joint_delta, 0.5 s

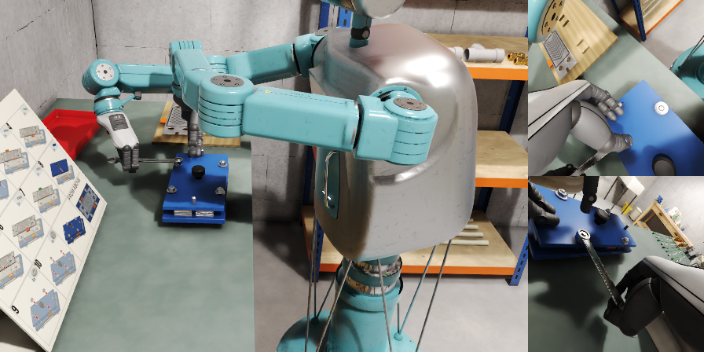R joints 83 13 -53 50 91 -96 -80, 590 -89 40, 0 1 -100, -39 92 0, 0, tips 19 38 107, 20 50 107, 7 44 68. L joints 106 -10 -90 73 94 -83 -12, 440 -107 82, 5 50 -87, 7 86 50, 34, tips 15 -22 125, 24 -71 125, 6 -72 126. Torso joints 206. Base. Camera 466 1002 635, -15 -86 -49, -99 15 5

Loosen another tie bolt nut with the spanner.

R476539512573495525571501t500503499i500499499m500500500 L498492503472505494473501t500501500i502499500m500500500 B500500500
